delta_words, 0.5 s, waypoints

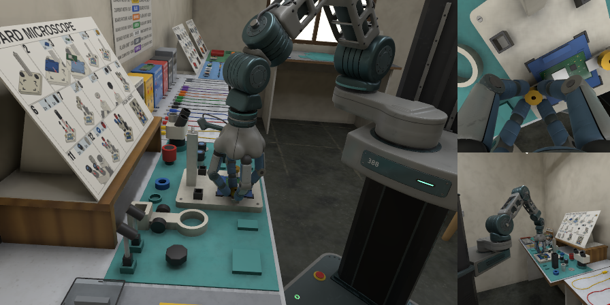R 44 384 612, 0 100 0, 96 -1 27, 23, tips 0 -21 157, 21 0 158, 0 20 158, -20 0 159. Base. Camera 1215, 3 43 90, 100 -7 0

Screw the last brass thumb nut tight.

R right 0 cw 61 close 19t500520490i471500481m500471481r531500480 B500500500
